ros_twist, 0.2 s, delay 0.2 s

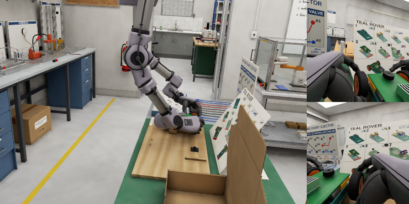R 298 -112 68, 47 59 -66, 88 -29 38, 48, tips 15 4 124, 24 89 125, 5 44 78, -11 40 66, -27 38 59. L 333 24 77, 1 -75 -66, -94 21 -26, 32, tips 11 -17 124, 24 -81 125, 5 -45 63, -12 -43 56, -28 -40 51. Base. Camera -152 -1285 597, 18 93 -31, 98 -18 6

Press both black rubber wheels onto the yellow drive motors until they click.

right_twist: {linear: {x: -0.009, y: -0.024, z: 0.020}, angular: {x: 0.08, y: -0.08, z: -0.16}}
right_gripper: {position: 0.048}
right_thumb: {thumb_x: 0.000, thumb_y: 0.000, thumb_z: 0.000}
right_index: {index_x: 0.000, index_y: 0.000, index_z: 0.000}
right_middle: {middle_x: 0.000, middle_y: 0.000, middle_z: 0.000}
right_ring: {ring_x: 0.000, ring_y: 0.000, ring_z: 0.000}
right_little: {little_x: 0.000, little_y: 0.000, little_z: 0.000}
left_twist: {linear: {x: 0.000, y: 0.000, z: 0.000}, angular: {x: 0.00, y: 0.00, z: 0.00}}
left_gripper: {position: 0.017}
left_thumb: {thumb_x: 0.000, thumb_y: 0.000, thumb_z: 0.000}
left_index: {index_x: 0.000, index_y: 0.000, index_z: 0.000}
left_middle: {middle_x: 0.000, middle_y: 0.000, middle_z: 0.000}
left_ring: {ring_x: 0.000, ring_y: 0.000, ring_z: 0.000}
left_little: {little_x: 0.000, little_y: 0.000, little_z: 0.000}
cmd_vel: {linear: {x: 0.000, y: 0.000}, angular: {z: 0.00}}
